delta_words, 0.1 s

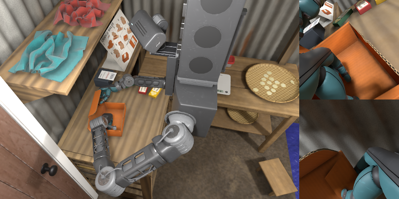R -326 1078 797, -39 35 -85, -91 -1 42, 0, tips 16 35 122, 16 56 124, 6 44 66, -10 41 59. L -264 1189 690, 0 100 0, -7 0 -100, 20, tips 15 -22 124, 15 -71 125, 7 -43 74, -10 -40 66. Base. Camera 1216, -1 80 60, 100 2 0

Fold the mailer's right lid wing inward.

R right 1 down 1 near 3 tipaway 0t500499500i500498500m500500498r500501498 L right 3 down 12 near 2 tipaway 0 open 1t497498500i500496501m500500500r500500500 B500500500
